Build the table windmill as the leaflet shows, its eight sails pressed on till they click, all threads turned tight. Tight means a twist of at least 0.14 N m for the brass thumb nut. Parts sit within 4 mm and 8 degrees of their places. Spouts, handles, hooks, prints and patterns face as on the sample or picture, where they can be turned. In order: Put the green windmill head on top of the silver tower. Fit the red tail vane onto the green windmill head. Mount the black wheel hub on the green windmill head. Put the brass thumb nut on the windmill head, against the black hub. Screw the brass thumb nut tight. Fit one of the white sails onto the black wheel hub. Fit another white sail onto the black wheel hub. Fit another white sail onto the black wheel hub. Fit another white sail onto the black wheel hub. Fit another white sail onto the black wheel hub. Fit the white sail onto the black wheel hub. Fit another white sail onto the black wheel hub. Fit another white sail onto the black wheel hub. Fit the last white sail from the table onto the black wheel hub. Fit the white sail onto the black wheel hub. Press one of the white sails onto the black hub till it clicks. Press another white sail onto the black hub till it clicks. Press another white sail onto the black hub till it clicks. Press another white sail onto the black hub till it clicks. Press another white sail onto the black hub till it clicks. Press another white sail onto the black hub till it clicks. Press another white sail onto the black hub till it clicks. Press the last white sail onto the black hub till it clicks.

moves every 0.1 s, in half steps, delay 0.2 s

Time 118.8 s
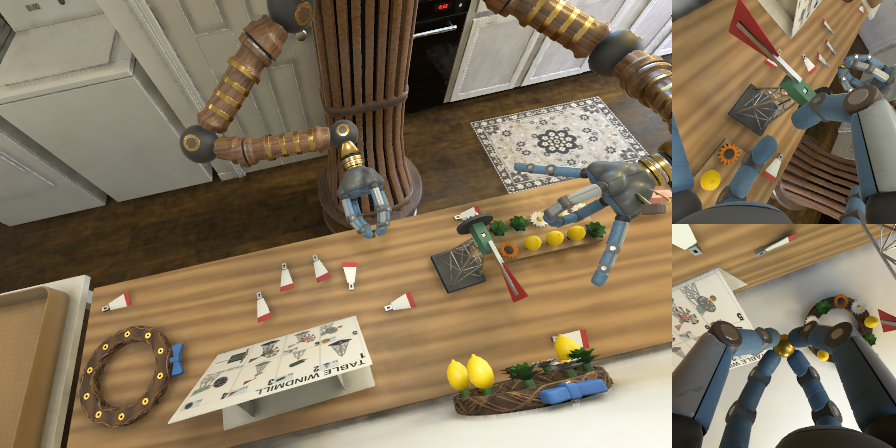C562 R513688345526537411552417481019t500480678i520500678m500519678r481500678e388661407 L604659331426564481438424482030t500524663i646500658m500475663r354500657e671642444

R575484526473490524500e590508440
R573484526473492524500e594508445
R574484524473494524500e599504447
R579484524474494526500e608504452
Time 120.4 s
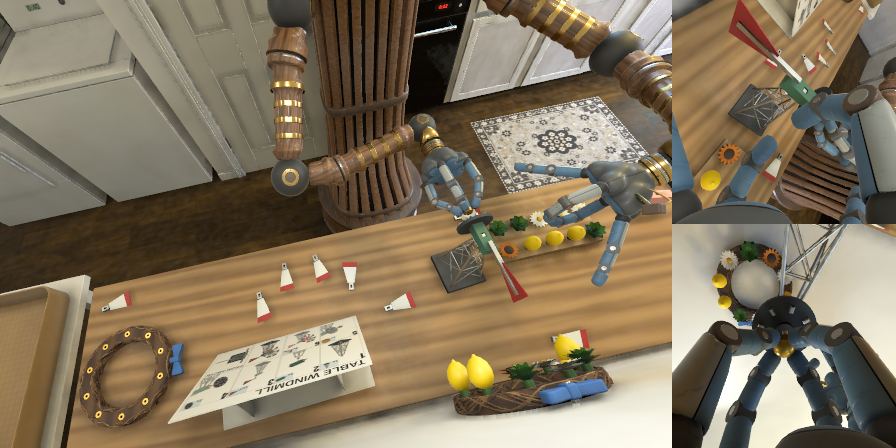C562 R569677353528503404584451523019t500480678i520500678m500519678r481500678e452675384 L604659331426564480438424483030t500524663i646500658m500475663r354500657e671642444

Rt500514492i481499489m500480488r520500489
R496500502
R494500500
hold
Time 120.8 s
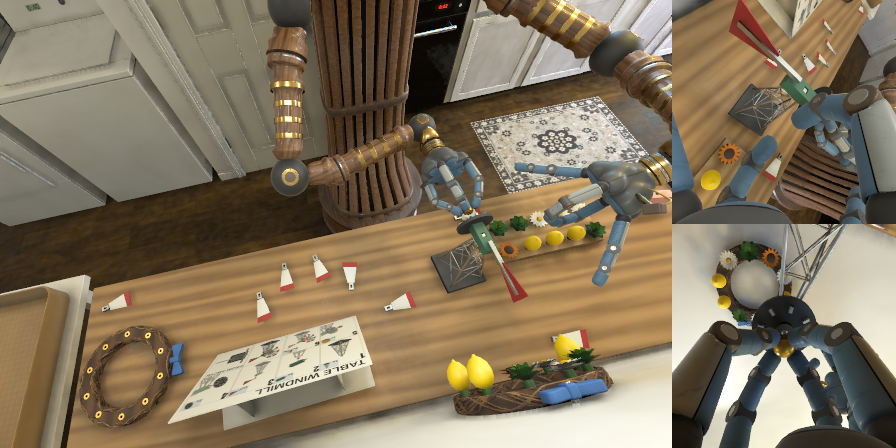C562 R569677353528503404584451523019t500480678i520500678m500519678r481500678e452675384 L604659331426564480438423483030t500524663i646500658m500475663r354500657e672642444

hold
hold
R501502497499502498500
R504504494497504499500
R505502491497504499500
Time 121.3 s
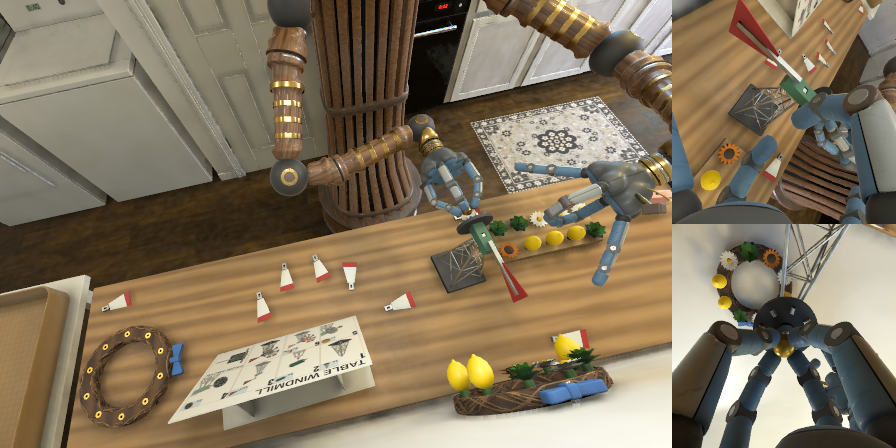C562 R569677353529503404584451523019t500480678i520499678m501519678r481500678e451675384 L604659331426564480438423483030t500524663i646500658m500475663r354500657e671642444

R503500490
R501500491
R499498492i481501490r520499489
hold
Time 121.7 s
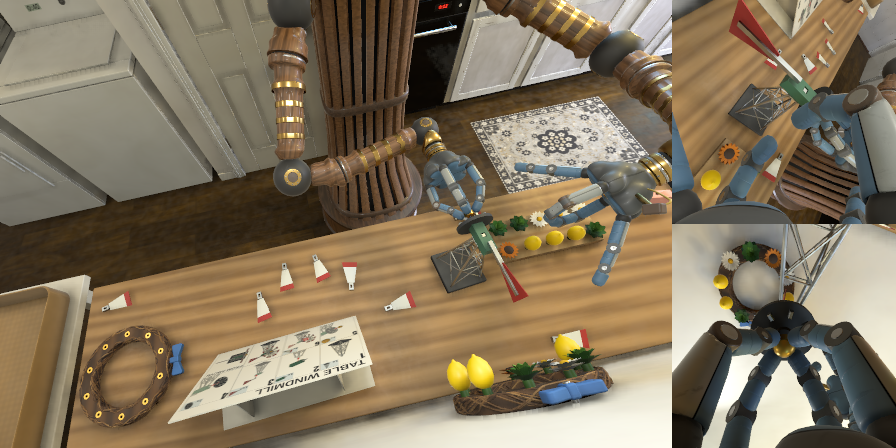C562 R570678351526502404584450522019t500480678i520499678m501519678r481500678e453675384 L604659331426564480438423483030t500524663i646500658m500475663r354500657e671642444

hold
hold
R498498501
R499498498
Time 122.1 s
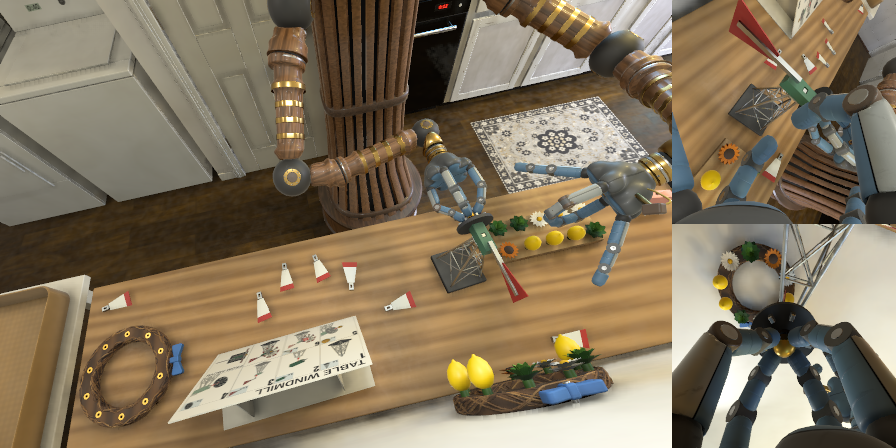C562 R570678349526502404584450522019t500480678i520500678m501519678r481500678e453675384 L604659331426564480438423483030t500524663i646500658m500475663r354500657e671642444

R498498496
hold
R497500499
hold
